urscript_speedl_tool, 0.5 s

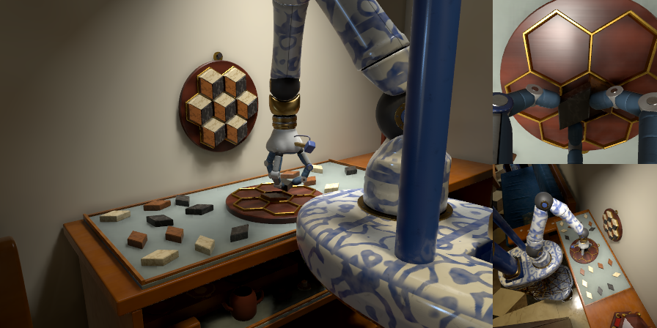R 89 315 984, 0 100 0, -100 0 -9, 38, tips 0 -27 133, 23 14 132, -23 14 132. Base. Camera 374, -1 25 97, 100 3 0

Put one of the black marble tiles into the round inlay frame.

speedl(in_tool([-0.003, 0.000, 0.021, 0.02, 0.01, 0.04]), a=5)
rq_move(214)
set_thumb([0.000, 0.000, 0.000])
set_index([-0.001, -0.002, -0.001])
set_middle([0.001, -0.002, -0.001])
set_base([0.000, 0.000, 0.000])
